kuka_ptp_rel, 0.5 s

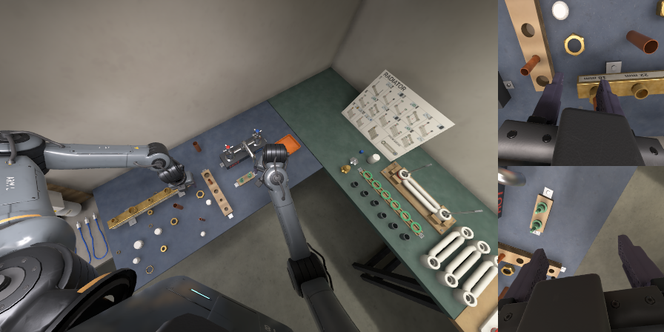R joints 19 -9 -37 84 17 -106 22, 462 33 231, 0 0 -100, 0 -100 0, 94. L joints 63 70 -108 112 -51 -24 -15, 297 364 148, 0 0 -100, -63 77 0, 46. Torso joints 637. Base. Head 22 69. Camera 212 21 944, 34 14 -93, 37 -93 0

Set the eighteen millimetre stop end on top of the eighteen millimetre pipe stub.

L: PTP_REL {A1 -9.31, A2 -6.82, A3 4.44, A4 -3.72, A5 2.69, A6 -4.69, A7 57.27}
